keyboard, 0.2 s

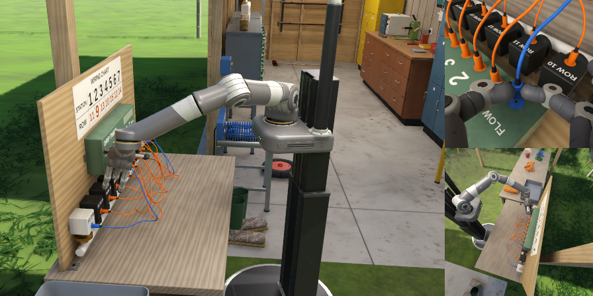R -398 735 1594, -33 66 68, -5 70 -71, 6, tips 0 -17 158, 30 95 176, 0 12 161, -30 94 176. Base. Camera 1005, 1 38 93, 100 -3 0

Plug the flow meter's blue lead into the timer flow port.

> a6 x6
